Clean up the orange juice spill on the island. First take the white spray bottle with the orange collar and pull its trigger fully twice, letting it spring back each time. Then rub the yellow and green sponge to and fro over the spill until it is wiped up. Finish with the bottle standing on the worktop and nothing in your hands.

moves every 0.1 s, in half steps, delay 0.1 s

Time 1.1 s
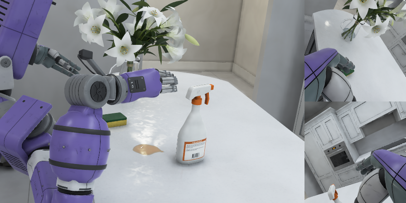C520 R501575486512539591595470500096t515488623i521606624m504606625r487607622e464635417 L438597581589543484497471404096t515512623i521394624m504394625r487393622e348597614

hold
R500496500e492492496 L500496500
R499484498e482482489 L499484498e516504503
R497470497e476466485 L499468498e526500502
R499458498502500499500e479454486 L499456498502500499500e525490500
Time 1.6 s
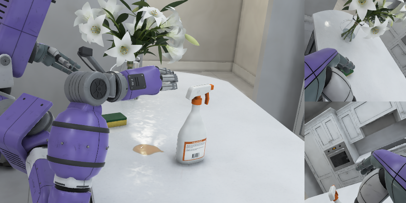C520 R501571485512539591595470500096t515488623i521606624m504606625r487607622e462631416 L438593581589543484497471404096t515512623i521394624m504394625r487393622e351597614

R499446498e483442487 L500444500e522478497
R499446498e487442487 L500446500e518472496
R499454498e488450489 L499454498e511472496
R499456498e491452490 L499454498e509470495
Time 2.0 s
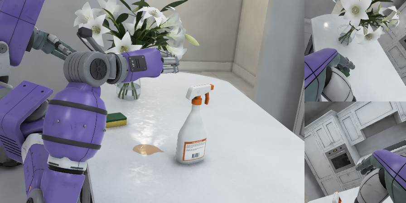C520 R500560485512538592595470500096t515488623i521606624m504606625r487607622e459619413 L438582580589543485497471404096t515512623i521394624m504394625r487393622e354592613

R500456500e491452490 L500454500e506470494
R500456500e491452490 L500458500e504472494
R500452500e490448489 L500452500e506468492
R500456500e487450487 L500456500e503472491
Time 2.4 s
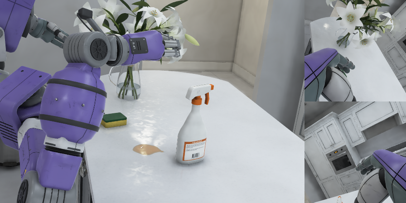C520 R500550485512538592595470500096t515488623i521606624m504606625r487607622e457608411 L438572580589543485497471404096t515512623i521394624m504394625r487393622e356585612

R500458500e485450486 L500460500e503476491
R501466502e484454484 L501468502e504484488
R502476506e480460485 L503478503e503496489
R504492505498500501500e484474489 L503496503498500501500e506510492
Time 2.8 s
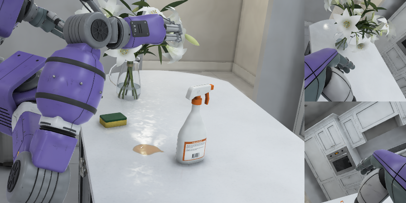C520 R501543485512538592595470500096t515488623i521606624m504606625r487607622e454598408 L438565581589543485497472404096t515512623i521394624m504394625r487393622e356582610

Le508514498
R501502502
hold
hold
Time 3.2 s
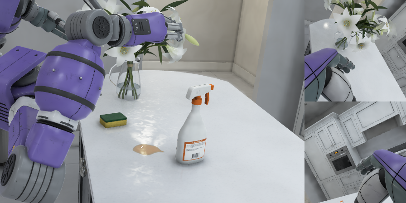C520 R501544486512539591595470500096t515488623i521606624m504606625r487607622e453597407 L438566581589543484497471404096t515512623i521394624m504394625r487393622e357584609

R504496513501506502500t500502501i500498501m500497500r500497500e513490502
R512494530499514504500t500505501i500495501m500495500r500495500e532474506
R523490551499522509500t500504501m500495500r500495500e542448505
R534488567499528511500t500504501m500499500
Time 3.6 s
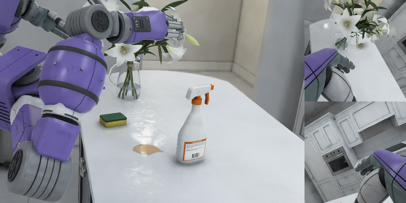C520 R504542492519540590596474491094t515492624i521601625m504602625r488602622e458591408 L438566581589543484497471404096t515512623i521394624m504394625r487393622e357583609

R549488572500532513500t500501500m500499500
R560490575500534513500m500499500
R564506580500532513500
R561524583499530511500
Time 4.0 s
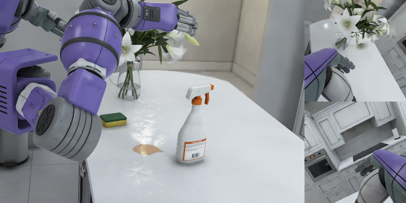C520 R516541507535544583594483470093t515493624i521601625m504601625r488601622e472571415 L438566581589543484497471404096t515512623i521394624m504394625r487393622e357583609

R550540582499528511500
R543552581501526508500
R533558567500520506500e570494574
R524558555500514506500e553504560
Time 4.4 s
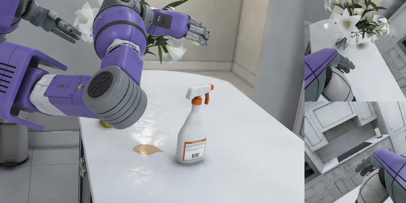C520 R526552523546547575588488453093t515493624i521601625m504601625r488601622e489565432 L438566581589543484497471404096t515512623i521394624m504394625r487393622e357583609

R518560549500514506500e530478545
R516568548499514504500e503438535
R510576549499514504500e490408539
R502586546500514506500e499420555
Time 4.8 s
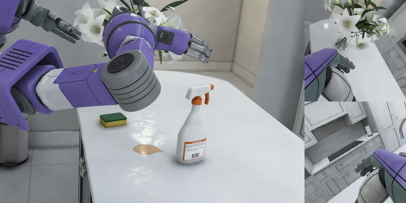C520 R529565533552549570583492444093t515493624i521601625m504601625r488601622e492554441 L438566581589543484497471404096t515512623i521394624m504394625r487393622e357583609

R499598540498514507500
R494604533498514507500
R490606528500516506500
R489602525500516506500
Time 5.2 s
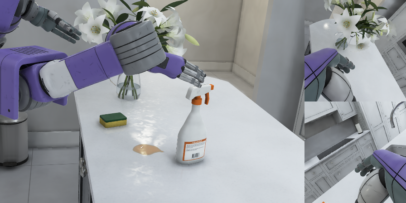C520 R528586540558551564576495435093t515493624i521601625m504601625r488601622e495544458 L438566581589543484497471404096t515512623i521394624m504394625r487393622e357583609

R491606524499514509500
R495606523499514509500
R496606520500514506500
R495602518500514506500
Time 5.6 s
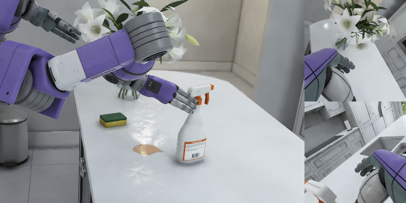C520 R527608545562554557569498427093t515493624i521601625m504601625r488601622e500546479 L438566581589543484497471404096t515512623i521394624m504394625r487393622e357583609

R495596518498514507500
R496576514498512507500e514544561
R497552509499508504500e511538534
R499528504
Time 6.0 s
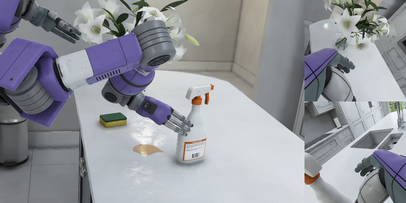C520 R527625548564557551562500422093t515493624i521601625m504601625r488601622e503554493 L438566581589543484497471404096t515512623i521394624m504394625r487393622e357583609

hold
hold
hold
R513510508
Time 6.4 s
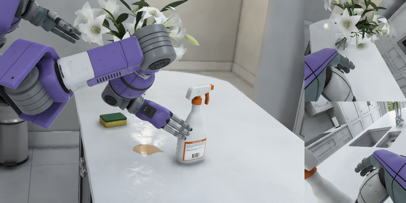C520 R527626548564557551562500422093t515493624i521601625m504601625r488601622e503554494 L438566581589543484497471404096t515512623i521394624m504394625r487393622e357583609

R525520519t500504500i500497500m500497500r500497500
R537530530t500506500i500495500m500492500r500492500
R545536540t500506500i500495500m500495500r500495500
R552542544t500506500i500495500m500495500r500495500
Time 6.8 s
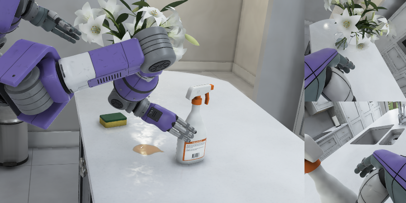C520 R534632554564557551562500421081t515499624i521596625m504595625r488595622e503558499 L438566581589543484497471404096t515512623i521394624m504394625r487393622e357583609

R550540543i500495500m500496500r500496500
R540534533t500508501m500497500
R529524524t500501500m500498500
R514512512i500499500
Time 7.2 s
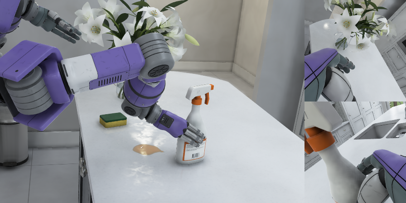C520 R543639561564557551562500421071t515505625i521591625m504591625r488591622e503563506 L438566581589543484497471404096t515512623i521394624m504394625r487393622e358583609

hold
hold
Rt500503500i500497500m500497500r500497500
Rt500505500i500495500m500495500r500495500
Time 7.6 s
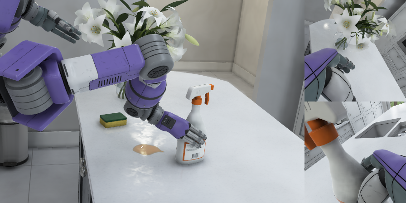C520 R543639562564557551562500422071t515504624i521590625m504590625r488590622e503563506 L438566581589543484497471404096t515512623i521394624m504394625r487393622e357583609

Rt500505500i500495500m500495500r500495500
Rt500505500i500495500m500495500r500495500
Rt500505500i500495500m500495500r500495500
Rt500505500i500495500m500495500r500495500
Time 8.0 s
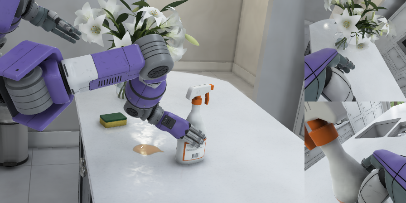C520 R543639562564557551562500422058t515510624i521583625m504583625r488584622e503563506 L438566581589543484497471404096t515512623i521394624m504394625r487393622e357583609

Rt500504500i500495500m500495500r500495500
Rt500504500i500501500m500499500r500495500
Rt499500500i500499500r500495500
Rt500515498i500491499m500496499r500498500
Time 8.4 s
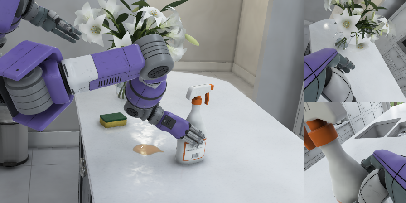C520 R543639562564557551562500422054t515513624i521582625m504581625r488579622e503563506 L438566581589543484497471404096t515512623i521394624m504394625r487393622e357583609

Rt502530494i500482498m500490498r500496499
Rt504541488i499476496m500487497r500494499
hold
Rt503541487i499475495m500485497
